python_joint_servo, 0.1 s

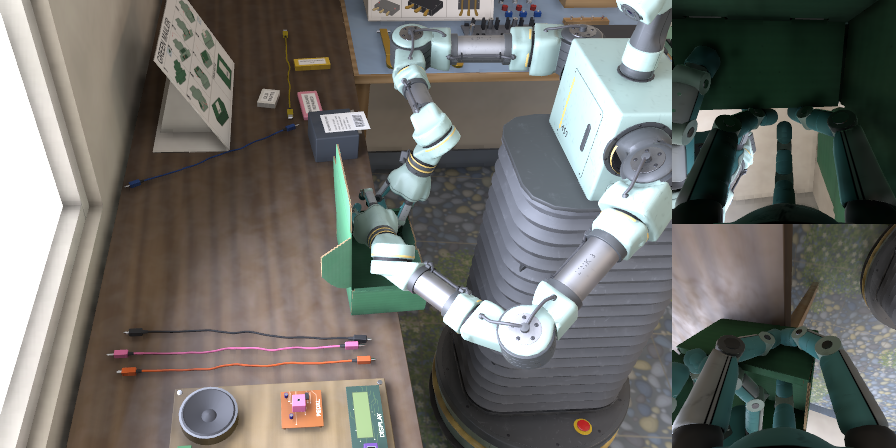R joints 86 16 -98 114 -149 101 100, 464 3 837, 33 5 -94, -83 50 -26, 4, tips 0 -9 145, 6 -1 144, -12 8 146. L joints 55 39 -67 94 -66 42 42, 526 7 890, 13 -96 -27, 85 24 -47, 13, tips 0 13 145, 7 -12 145, -14 -8 146. Torso joints 305. Base. Camera 692 1113 1892, -7 -72 -69, -100 7 3
right.servo_j([1.499, 0.273, -1.718, 1.995, -2.592, 1.758, 1.749])
right.gripper.move(0.004)
right.move_thumb(0.000, -0.009, 0.145)
right.move_index(0.006, -0.001, 0.144)
right.move_middle(-0.012, 0.008, 0.146)
left.servo_j([0.952, 0.682, -1.169, 1.647, -1.152, 0.739, 0.737])
left.gripper.move(0.013)
left.move_thumb(0.000, 0.013, 0.145)
left.move_index(0.007, -0.012, 0.145)
left.move_middle(-0.014, -0.008, 0.146)
torso.move(0.305)
base.move(0.000, 0.000, 0.000)

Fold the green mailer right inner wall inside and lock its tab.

right.servo_j([1.500, 0.273, -1.716, 1.993, -2.588, 1.757, 1.745])
right.gripper.move(0.017)
right.move_thumb(0.000, 0.010, 0.133)
right.move_index(-0.019, -0.012, 0.124)
right.move_middle(0.014, -0.009, 0.126)
left.servo_j([0.923, 0.671, -1.171, 1.622, -1.150, 0.742, 0.703])
left.gripper.move(0.018)
left.move_thumb(0.000, 0.017, 0.147)
left.move_index(0.016, -0.009, 0.148)
left.move_middle(-0.014, -0.008, 0.147)
